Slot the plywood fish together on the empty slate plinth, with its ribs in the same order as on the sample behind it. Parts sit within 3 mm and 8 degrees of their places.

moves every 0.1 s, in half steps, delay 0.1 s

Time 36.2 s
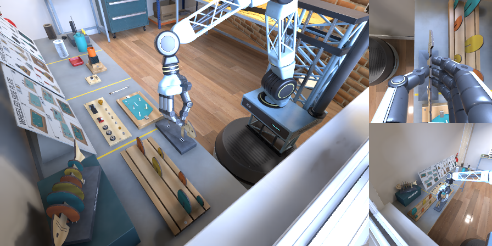C545 R498639395517591462418491443000t500487675i530509677m500509677r470509677e586539467

hold
R500500500
R498502499
R498504499
R499506498498500499500
R499506498
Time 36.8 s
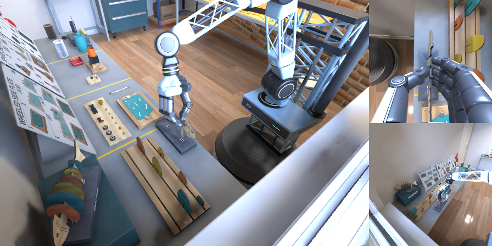C545 R498640395517591462418491443000t500487675i530509677m500509677r470509677e585539467

R496506499
R498506499
R500508500
R500510500
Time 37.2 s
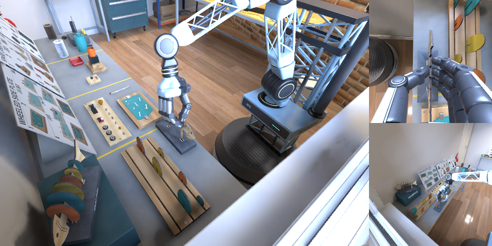C545 R497641395517591461418491443000t500487675i530509677m500509677r470509677e584540466

R500510500
R500510500
R500510500
R500512500
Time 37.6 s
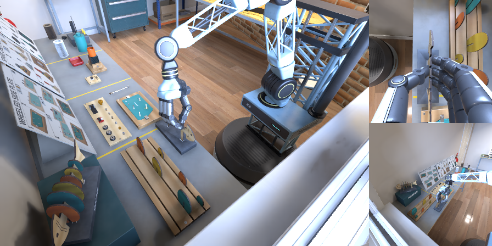C545 R497643395517591461418491443000t500488675i530509678m500509677r470509677e584540466

R500498500
hold
hold
hold
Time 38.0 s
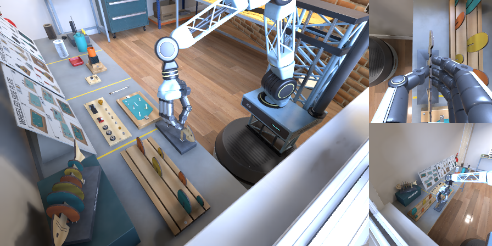C545 R497643395517591461418491443000t500488675i530509678m500509677r470509678e584540466

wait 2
R499496502
R499492502
R500492500
R501492498
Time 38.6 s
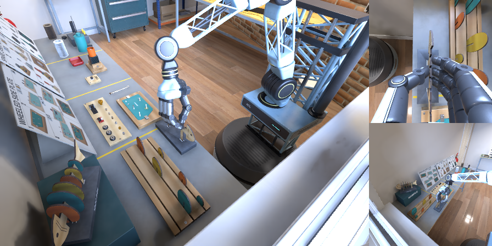C545 R497642395517591461418491443000t500488675i530509678m500509677r470509678e584540466

hold
hold
hold
hold
R499500502498500499500
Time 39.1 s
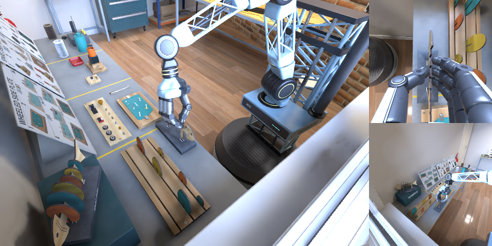C545 R497642395517591461418491443000t500488675i530509678m500509677r470509678e584540466

R498500501497500497500
R498504501
R499510502t500515493i500490496r500490495
R500512500
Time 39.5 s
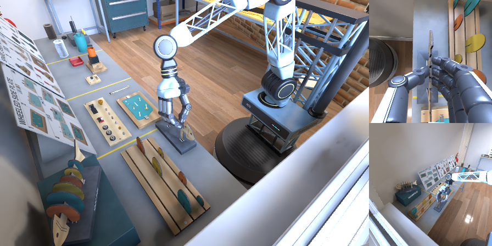C545 R497642395518590460418491443000t500488675i530509678m500509677r470509678e583540467

R500512500
R500512500
R499510502
R500510500
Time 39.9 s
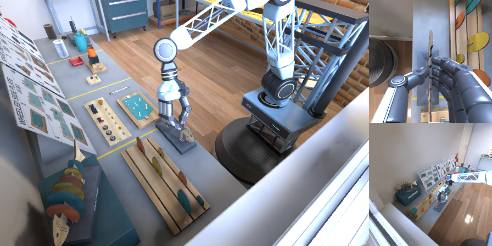C545 R497645395518590460418491443000t500488675i530509678m500509677r470509677e582540466

R500510500
R500510500
R500508500
R500506500
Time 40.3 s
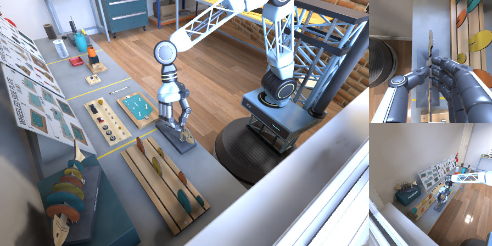C545 R497647395518590460418491443000t500488675i530509678m500509677r470509677e582541466

R500508500
R500500500
hold
hold
hold
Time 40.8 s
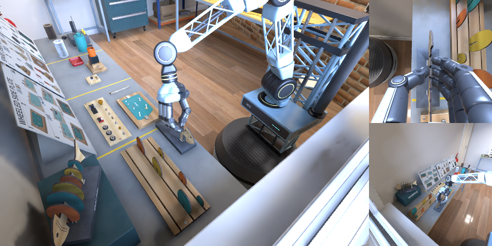C545 R497647395518590460418491443000t500488675i530509678m500509677r470509677e582541466

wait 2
Rt500514494i500494498r500491496
Rt500504500i500505502m500502502r500504502
Rt500477509i500539508m500522506r500539509
Rt500443508i500585498m500554507r500585498
Rt500431503i500604478m500571500r500604478
